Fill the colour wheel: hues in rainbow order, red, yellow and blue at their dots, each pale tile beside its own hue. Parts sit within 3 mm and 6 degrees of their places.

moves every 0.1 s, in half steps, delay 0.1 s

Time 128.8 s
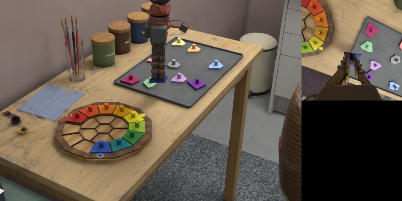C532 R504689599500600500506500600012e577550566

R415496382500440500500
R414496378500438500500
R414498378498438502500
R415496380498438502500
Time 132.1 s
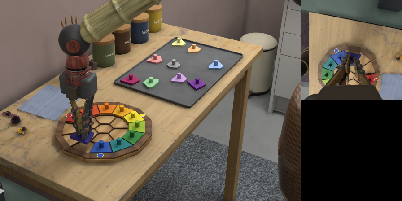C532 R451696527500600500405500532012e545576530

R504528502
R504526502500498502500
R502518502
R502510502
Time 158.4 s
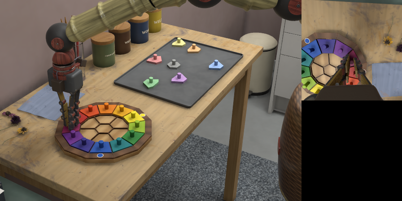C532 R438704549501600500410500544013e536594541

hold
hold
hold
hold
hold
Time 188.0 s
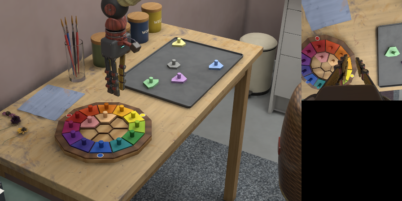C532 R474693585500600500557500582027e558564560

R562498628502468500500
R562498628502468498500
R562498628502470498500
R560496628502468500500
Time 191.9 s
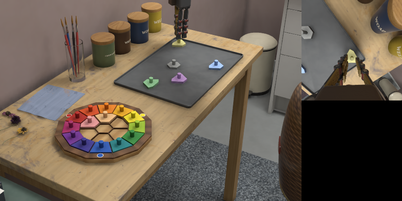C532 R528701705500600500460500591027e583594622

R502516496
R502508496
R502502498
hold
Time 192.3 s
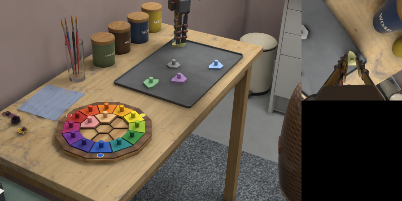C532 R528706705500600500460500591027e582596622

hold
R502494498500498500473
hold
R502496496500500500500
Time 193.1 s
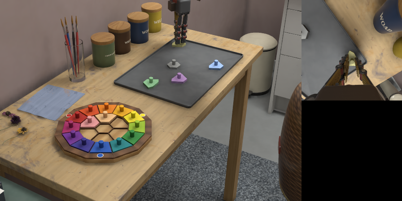C532 R528706705500600500459500591016e582597622

hold
hold
hold
hold
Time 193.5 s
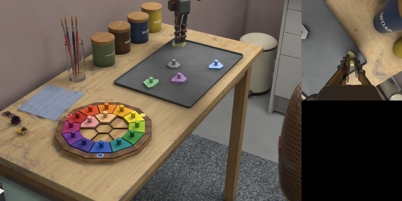C532 R528706705500600500459500591012e582597622

hold
R502488498
R502476496
R502456494
R500440488500504500500
R495428474500510500500
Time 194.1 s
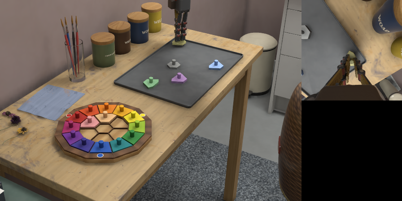C532 R528703704500600500459500591012e583594622

R489430454500516500500
R478444433500522500500
R471464413498530500500
R463484393498538500500
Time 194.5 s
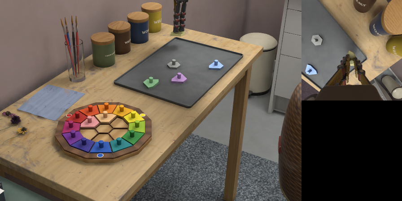C532 R526690697500600501469499595012e583582615

R459492379498544500500
R456496369498548500500
R456496365498550500500
R454496365498552502500
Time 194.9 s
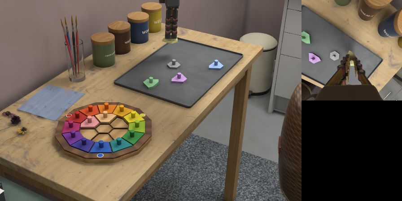C532 R517689674500600501497499600012e580570603

R454496365498552502500
R454496365498550500500
R454496363498550500500
R452496363498550502500
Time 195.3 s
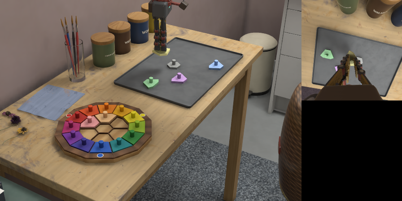C532 R508689647500600501532499595012e576562589

R454496363498550502500
R454496365498550500500
R454496365496552500500
R454498365496552502500
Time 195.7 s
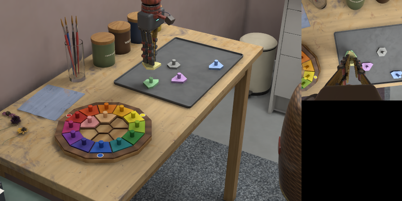C532 R498689620500600501563499578012e572557575

R454498365498550502500
R454496363498550502500
R452494365498550500500
R456496367498550500500
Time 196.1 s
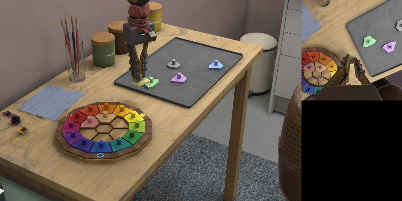C532 R489689594500600501586499551012e568556562

R456498373498548500500
R461496387498544502500
R467496405498536502500
R476496427498528502500
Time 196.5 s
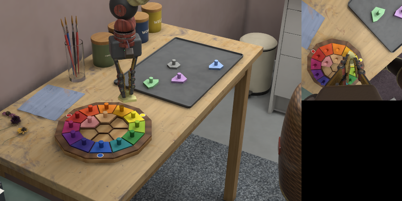C532 R480689568501600501598499520012e563557550

R485498448498520502500
R491502470498514502500
R498508486
R500516498498502500500
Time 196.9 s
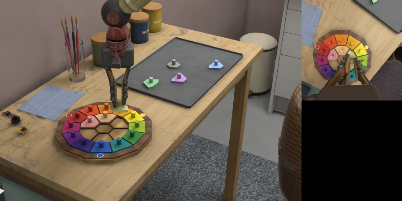C532 R475689556500600501600500505012e561558544

R500520502
R502520502
R502518500
R504510500
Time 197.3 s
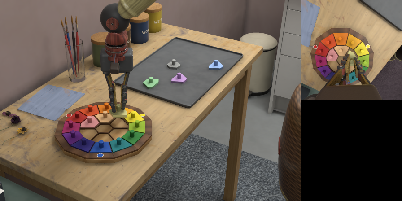C532 R475693556500600500600500504012e559560544

hold
hold
hold
hold
R502496502
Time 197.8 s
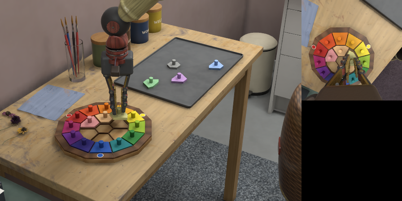C532 R475695555500600500600500504012e559561544

hold
R502496504
R502496506
hold
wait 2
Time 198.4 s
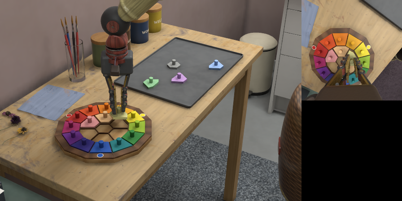C532 R475695556500600500600500504012e559561545

R504506502
R504518502500502500500
R504528504
R500528502
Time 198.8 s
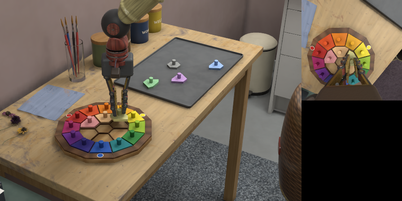C532 R475698556500600500600500503012e558562545

R502524502
R504520500
R504512502
R502506502
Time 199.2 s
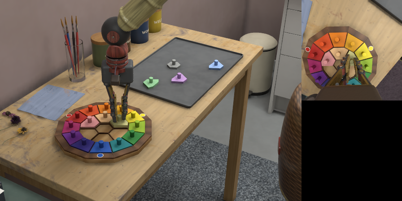C532 R475703556500600500600500503012e556565545

hold
R502500502
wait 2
R502500502500500500514
hold
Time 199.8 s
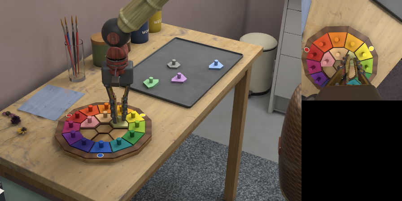C532 R475704556500600500600500503012e555566545

Re488500502
hold
hold
hold
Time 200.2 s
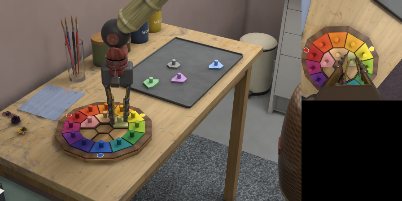C532 R475704556501600500600499503027e555566545

hold
hold
hold
R502492500
R502484502
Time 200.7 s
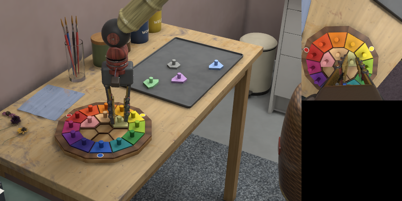C532 R475704556500600500600500503027e555565545

R504468504
R506458510
R511452524500498502500
R517456540500496500500
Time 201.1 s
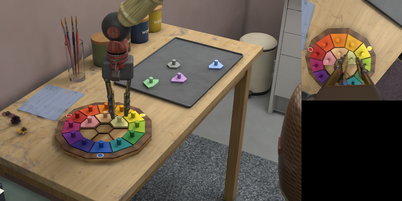C532 R476698557500600500600500503027e557563545

R526470561500494500500
R530484579500494500500
R537494601500492500500
R543496615500490500500
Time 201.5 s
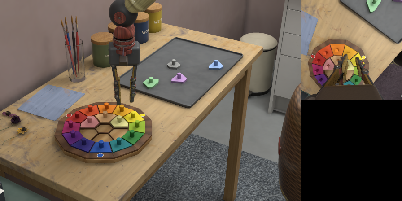C532 R480693570500600500600500507027e561558551

R548496625500488500500
R550496627502488500500
R550496625502488498500
R547498619502488498500
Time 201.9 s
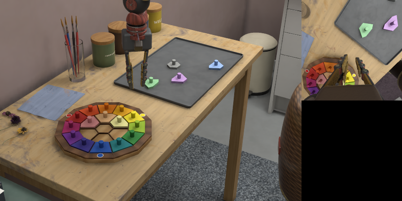C532 R489693595499600500599501515027e566557562

R541498607502490500500
R535498591502492500500
R528496569502494500500
R519496549502494500500
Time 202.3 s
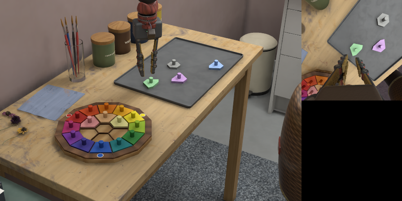C532 R497693615500600499598500522027e569559573

R513502528
R506508512
R504516502
R502518500
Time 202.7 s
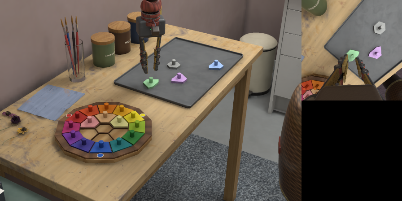C532 R499695621500600500597500524027e570560577

R502520498
R502518498
R502510496
hold
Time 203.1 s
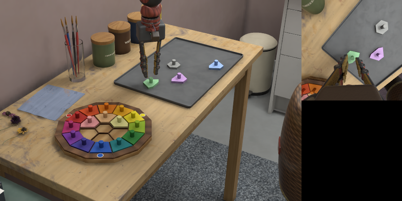C532 R499699621500600500597500524027e569562578

hold
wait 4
R502498496
R502498494
hold
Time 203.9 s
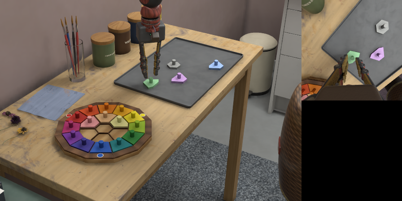C532 R499700621500600500597500524027e569563578

hold
hold
R504506500
R506516500
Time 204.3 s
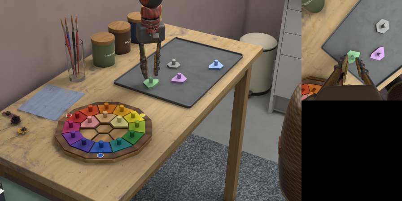C532 R499700621500600500597500524027e569562578

R506526500
R504524500
R502518498
R502510498
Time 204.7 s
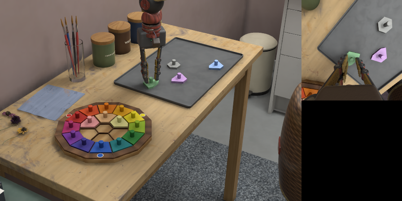C532 R500705621500600500597500524027e567565579

hold
R502498498
hold
R502496498500500500473
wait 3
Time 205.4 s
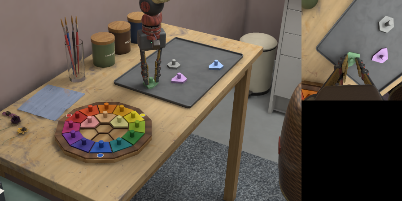C532 R500706621500600500597500524026e567566579

hold
hold
hold
hold
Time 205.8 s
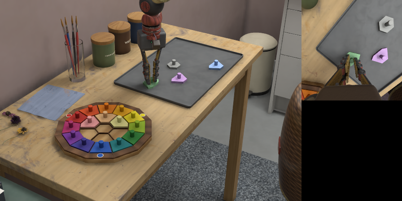C532 R500706621500600500597500524013e567566579

hold
hold
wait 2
R502490498
R502478496
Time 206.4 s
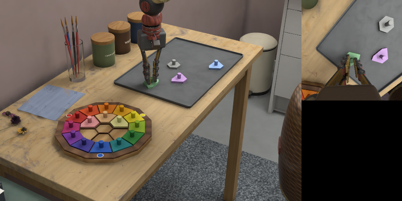C532 R500706621500600500597500524012e567566579

R500458494
R498440488
R495430476
R491432458
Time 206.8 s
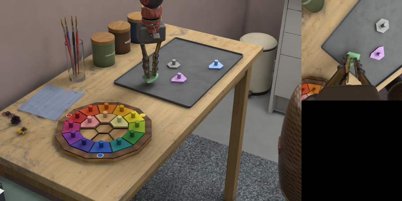C532 R499698620499600500597500524012e569562578

R484446436500498498500
R476464417
R469484397500496500500
R465494383
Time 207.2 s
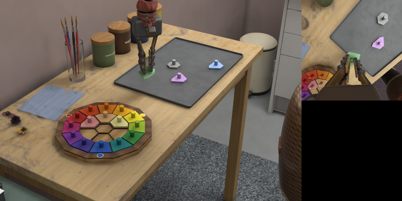C532 R495689607500600501597499525012e571556570

R464496373498496500500
R464496371
R462498369498496500500
R462498371
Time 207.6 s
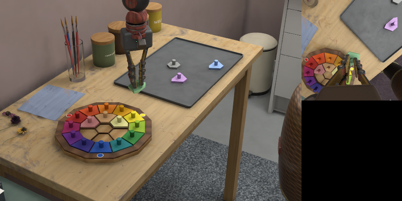C532 R488689582501600501596499527012e568554558

R462498373498496502500
R465496379
R469496391
R475496409498498500500
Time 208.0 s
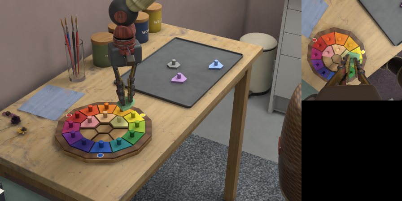C532 R480689556500600501596500529012e564555546

R480496431
R487498450498498500500
R493502472
R498508486
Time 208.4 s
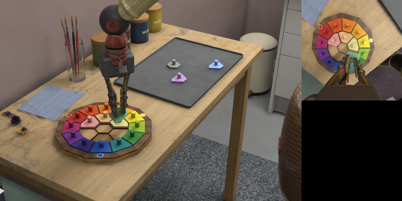C532 R476689543501600501595499530012e561557538

R500514496
R502520500
R502520502
R502518502
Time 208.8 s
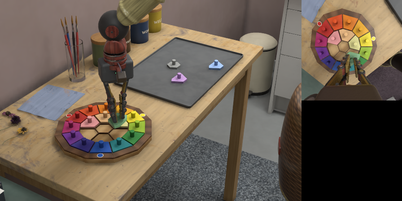C532 R475693542500600500595499530012e559559538

R502510502
hold
R504496502
hold
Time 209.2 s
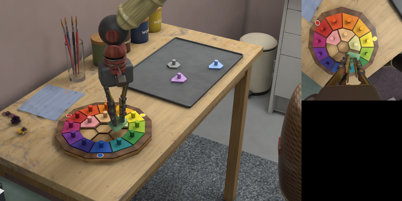C532 R475695542500600500595500530012e558560538

hold
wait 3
R502496504
hold
R504496504
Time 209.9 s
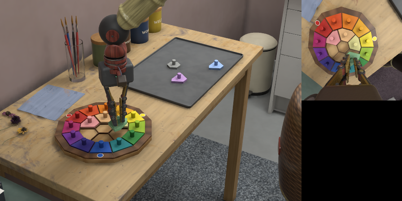C532 R475695542500600500595500530012e558560538

hold
hold
hold
R502508502
R502518502
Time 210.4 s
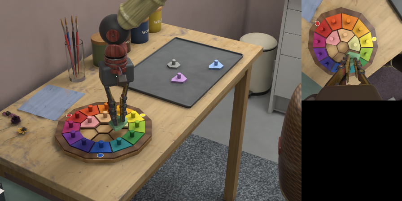C532 R476695542500600500595500530012e558560538

R502528502
R500526502
R502524502
R502518500500500502500
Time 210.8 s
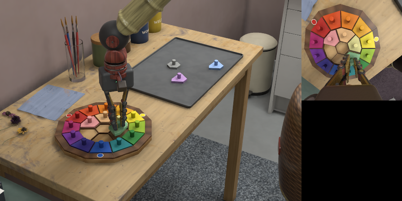C532 R475700542501600500595499530012e556563538

R502512500
R504506500
R504502502
hold
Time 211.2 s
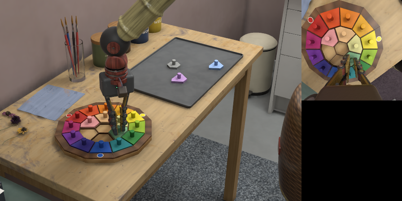C532 R475704542500600500595500530012e555565538

hold
R502498502500500500515
hold
hold
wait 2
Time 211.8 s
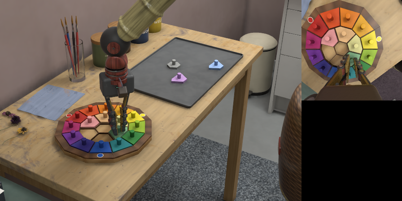C532 R475704542500600500595500530015e555565538

hold
hold
hold
hold
hold
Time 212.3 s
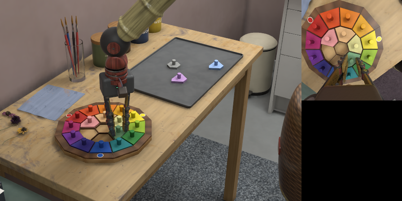C532 R475704542500600500595500530027e555565538

R502492502
R504484502
R506470504
R508458508
R517452522500502500500
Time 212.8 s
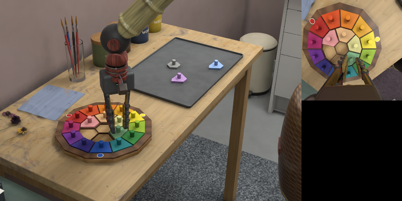C532 R476701542500600500595500530027e556563538

R529456535500504500500
R544468555500506500500
R556482570500508500500
R569494588500510498500
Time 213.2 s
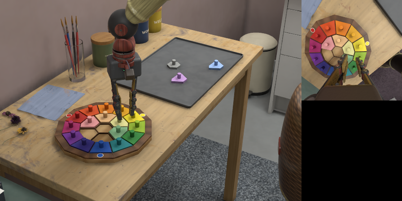C532 R482694550499600500596500527027e562557541

R579498600500512498500
R583498608500512500500
R587496612500512500500
R589496611502512500500
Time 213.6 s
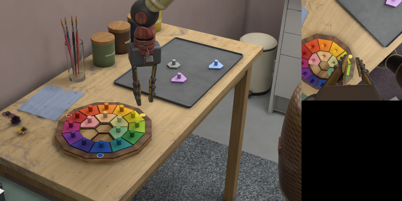C532 R497693570499600500598501520027e570551550

R589496613502514498500
R587498612502514498500
R587498614502512498500
R587498614502512498500
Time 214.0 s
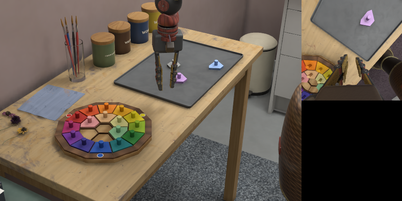C532 R514693592499600500599501510027e579547561

R587496614502512498500
R587496612502512498500
R587496612502512500500
R589498611502514500500
